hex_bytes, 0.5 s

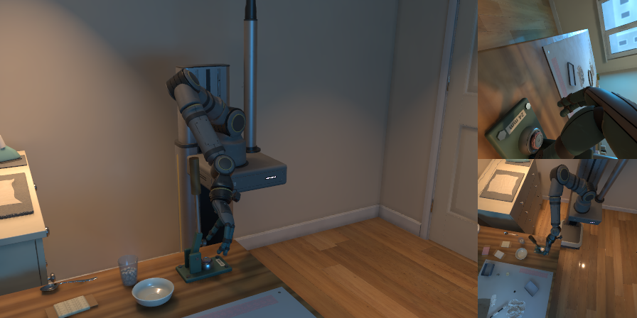R -61 563 1093, -39 90 -20, 46 0 -89, 80, tips 12 -9 104, 17 89 104, 3 79 106. Camera 636, 0 28 96, 100 0 0

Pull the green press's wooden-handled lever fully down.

7B880376084A80189903680084480C7FF7CD80B7FA8087F3
